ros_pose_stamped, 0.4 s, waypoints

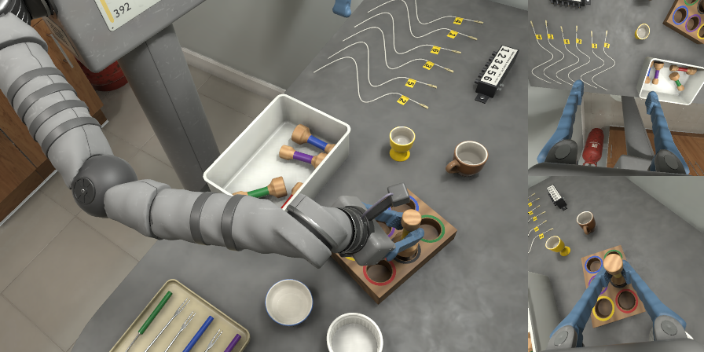R 715 39 119, 18 68 -71, 97 -26 0, 16. L 404 280 308, 0 0 -100, 15 -99 0, 124. Camera 898 -313 860, -49 29 -82, 67 73 -14
right_pose: {position: {x: 0.7148, y: 0.0385, z: 0.1190}, orientation: {x: -0.734, y: -0.562, z: -0.303, w: 0.234}}
right_gripper: {position: 0.0164}
left_pose: {position: {x: 0.4038, y: 0.2802, z: 0.3079}, orientation: {x: 0.997, y: 0.077, z: 0.000, w: 0.000}}
left_gripper: {position: 0.1240}

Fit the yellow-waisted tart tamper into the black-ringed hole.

right_pose: {position: {x: 0.7148, y: 0.0385, z: 0.1090}, orientation: {x: -0.731, y: -0.564, z: -0.304, w: 0.234}}
right_gripper: {position: 0.0000}
